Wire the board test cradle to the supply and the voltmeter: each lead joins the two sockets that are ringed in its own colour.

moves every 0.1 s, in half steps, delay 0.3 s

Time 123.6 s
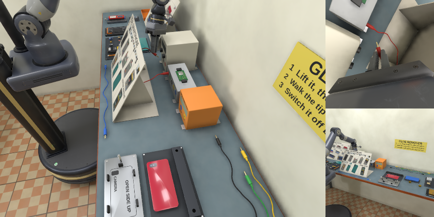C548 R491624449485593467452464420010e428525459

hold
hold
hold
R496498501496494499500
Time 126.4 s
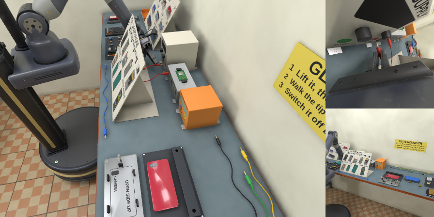C548 R494645452554549432509416446010e433537481

hold
hold
R506500499
R512500500
R518500502
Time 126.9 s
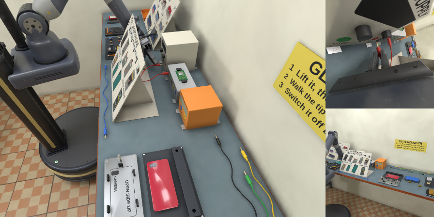C548 R494645452555549432510416447010e433537481

R522498505
R524498503
R528498504
R528498504
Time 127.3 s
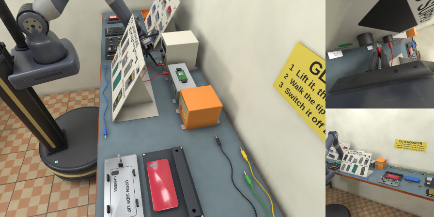C548 R497645452554549432510416447010e434538480

R531498506
R526498503
hold
R522496503501494494500
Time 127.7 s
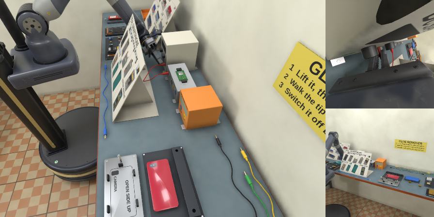C548 R501645453553550431510416447010e435540481

hold
hold
R510498501
R498498498
